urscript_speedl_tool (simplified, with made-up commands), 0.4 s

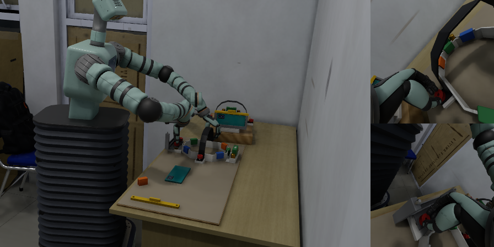R -1 622 1680, 0 100 0, -15 0 99, 12, tips 13 27 105, 18 52 105, 3 51 105. L 171 632 1782, -1 100 0, -96 -1 26, 13, tips 11 -26 104, 18 -51 105, 3 -53 106. Base. Camera 685, 2 30 95, 100 -6 0

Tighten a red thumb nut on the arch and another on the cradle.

right: speedl(in_tool([0.001, -0.001, 0.000, 0.00, 0.00, 0.00]), a=5)
right: rq_move(216)
right: set_thumb([0.000, 0.000, 0.000])
right: set_index([0.000, 0.000, 0.000])
right: set_middle([0.000, 0.000, 0.000])
left: speedl(in_tool([0.003, -0.001, 0.000, 0.02, 0.00, -0.88]), a=5)
left: rq_move(218)
left: set_thumb([0.000, 0.000, 0.000])
left: set_index([0.000, 0.000, 0.000])
left: set_middle([0.000, 0.006, -0.003])
set_base([0.000, 0.000, 0.000])
